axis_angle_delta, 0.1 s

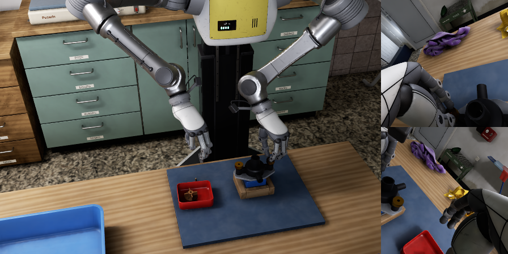R 591 -231 199, 0 1 -100, 92 39 0, 59, tips 12 13 134, 26 88 135, 7 89 135, -11 43 71. L 600 1 142, 0 0 -100, -84 -54 1, 7, tips 17 -39 134, 25 -62 135, 7 -62 135, -11 -43 71. Base. Camera 1642 -367 1061, -80 9 -59, 13 99 -3

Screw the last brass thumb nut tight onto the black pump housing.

right position: 0.0 0.2 0.0; rotation: -0.86 -0.24 0.45 0.1; gripper: 5.9; thumb: 0.0 0.0 0.0; index: 0.0 0.0 0.0; middle: 0.0 0.0 0.0; ring: 0.0 0.0 0.0
left position: 0.1 0.0 0.0; rotation: 0.64 -0.24 -0.73 0.4; gripper: 0.7; thumb: 0.0 0.0 0.0; index: 0.1 0.0 0.0; middle: 0.0 0.0 0.0; ring: 0.0 0.0 0.0
base: 0.0 0.0 0.0
